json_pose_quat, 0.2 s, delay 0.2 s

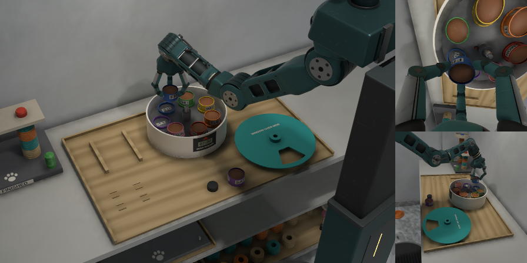R 659 60 167, 6 0 -100, -80 60 -4, 49, tips 0 -32 152, 29 17 152, -29 17 152. Base. Camera -566 960 1333, 57 -48 -67, -64 -77 0
{"arm": {"position": [0.659, 0.060, 0.167], "rotation": [0.027, -0.449, 0.893, -0.011], "gripper": 0.049, "thumb": [0.000, -0.032, 0.152], "index": [0.029, 0.017, 0.152], "middle": [-0.029, 0.017, 0.152]}, "base": [0.000, 0.000, 0.000]}

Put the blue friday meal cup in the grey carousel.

{"arm": {"position": [0.680, 0.062, 0.124], "rotation": [0.032, -0.452, 0.891, -0.013], "gripper": 0.035, "thumb": [0.000, -0.022, 0.149], "index": [0.016, 0.009, 0.147], "middle": [-0.016, 0.009, 0.148]}, "base": [0.000, 0.000, -0.001]}
